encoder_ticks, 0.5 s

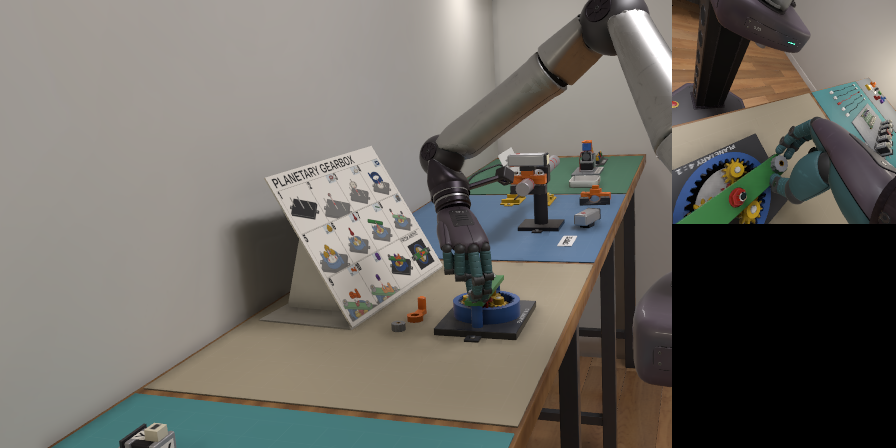R joints 44 48 37 88 -4 81 -139, 451 -91 73, 1 0 -100, -64 77 0, 28, tips 15 25 124, 24 68 126, 7 68 125, -10 40 66, -21 39 59. Torso joints 683. Camera -91 1127 467, 54 -82 -20, -84 -53 -8
2550,2589,2465,3050,2007,2968,467,28,15,25,124,24,68,126,7,68,125,-10,40,66,-21,39,59,683

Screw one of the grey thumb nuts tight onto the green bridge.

2551,2589,2465,3051,2008,2968,468,18,15,30,124,23,63,125,7,62,126,-10,40,67,-21,39,59,683
